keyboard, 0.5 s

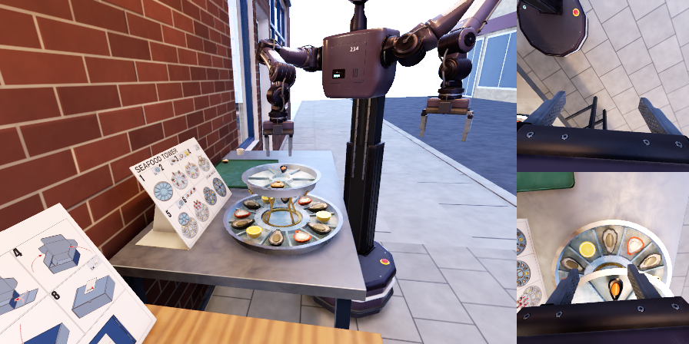R 65 263 972, 0 100 0, 99 0 -15, 72. L 611 205 885, 0 100 0, 69 0 -72, 110. Base. Camera 482, -2 33 95, 100 5 0

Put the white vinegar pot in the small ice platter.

R> a33 f28 w132 q4
